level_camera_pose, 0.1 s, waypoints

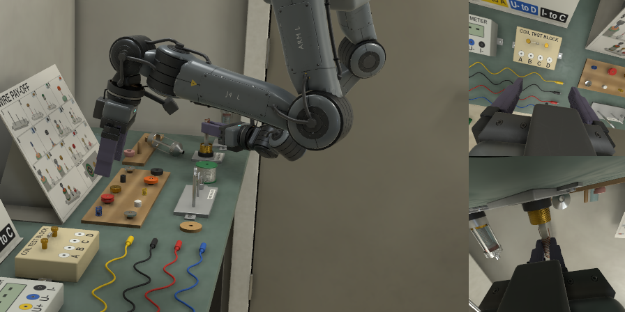R -39 549 2099, -79 1 61, -61 0 -79, 15. L -210 445 1408, -20 98 1, 5 0 100, 94. Base. Camera 641, 2 29 96, 100 -6 0
R490637775421501561439500421015 L448611602480598501505500600094 B500500500

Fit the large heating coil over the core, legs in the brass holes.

R490639775421501561439500421009 L448611602480598501506500600094
